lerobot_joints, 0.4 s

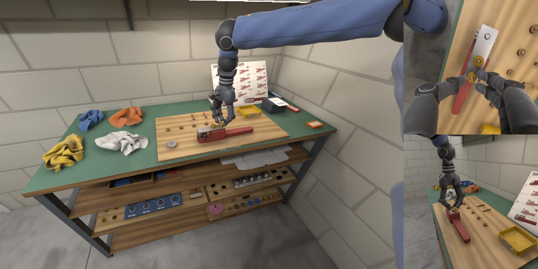R joints 122 34 -115 103 -79 24 130, 763 -191 116, 0 0 -100, 90 43 0, 21, tips 0 -22 176, 15 22 178, -15 21 178. Torso joints 521. Camera 143 -16 511, 79 -9 -60, -12 -99 0
{"j1.pos": 122.4, "j2.pos": 34.2, "j3.pos": -114.8, "j4.pos": 103.3, "j5.pos": -78.5, "j6.pos": 23.8, "j7.pos": 130.2, "grip.pos": 14, "thumb_x.pos": 0.0, "thumb_y.pos": -22.3, "thumb_z.pos": 176.2, "index_x.pos": 15.2, "index_y.pos": 21.9, "index_z.pos": 178.2, "middle_x.pos": -15.2, "middle_y.pos": 21.3, "middle_z.pos": 177.7, "t1.pos": 521.1}

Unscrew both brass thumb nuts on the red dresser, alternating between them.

{"j1.pos": 121.0, "j2.pos": 34.2, "j3.pos": -113.9, "j4.pos": 103.5, "j5.pos": -79.0, "j6.pos": 22.5, "j7.pos": 166.6, "grip.pos": 9, "thumb_x.pos": 0.0, "thumb_y.pos": -18.3, "thumb_z.pos": 177.1, "index_x.pos": 15.2, "index_y.pos": 16.9, "index_z.pos": 178.2, "middle_x.pos": -15.2, "middle_y.pos": 17.3, "middle_z.pos": 178.7, "t1.pos": 520.9}
